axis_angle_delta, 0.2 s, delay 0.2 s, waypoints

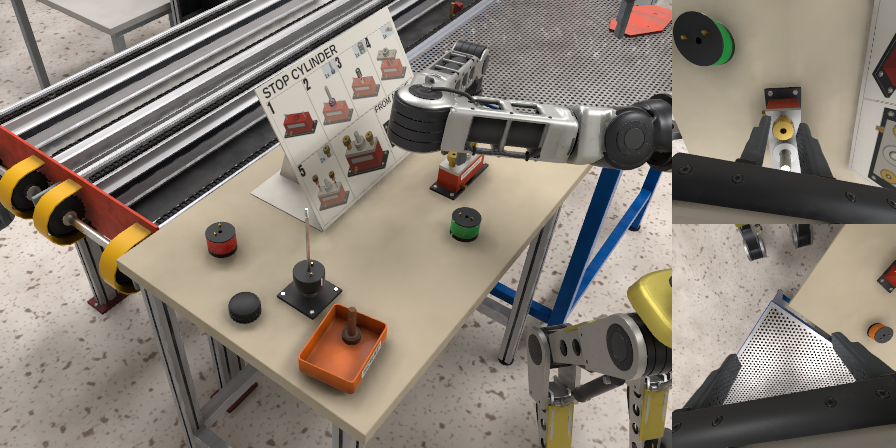R 402 -32 1092, 0 0 -100, 0 100 0, 110. L 333 358 890, 0 0 -100, 90 44 0, 32. Base. Camera -681 773 1699, 72 -12 -68, -17 -99 0

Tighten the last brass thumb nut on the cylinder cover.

right position: 0.0 0.0 0.0
left position: -0.1 0.0 -0.1; rotation: 0.00 0.00 1.00 51.6
base: 0.0 0.0 0.0
